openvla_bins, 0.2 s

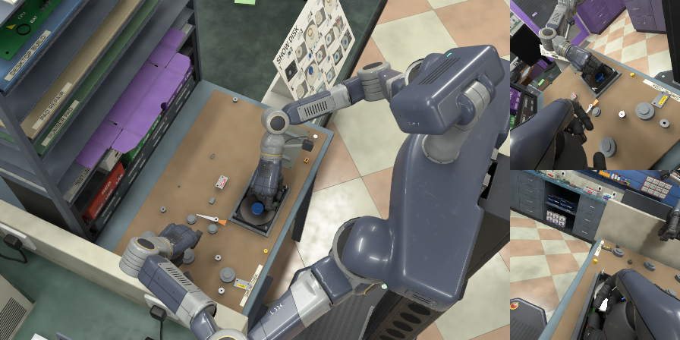R 60 93 1615, 21 67 71, -44 72 -54, 1, tips 18 34 106, 18 57 108, 7 45 64, -10 42 57, -22 41 52. L -171 212 1449, -2 48 87, -58 71 -41, 21, tips 17 -21 107, 17 -72 108, 6 -44 74, -10 -41 66, -22 -39 59. Base. Camera 2359, 3 -48 -88

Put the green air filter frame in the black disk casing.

128 128 128 128 128 128 16 128 126 129 128 131 128 128 128 128 128 128 128 128 128 128 128 128 128 128 128 128 57 128 128 128 128 128 128 128 128 128 128 128 128 128 128 128 128 128 128
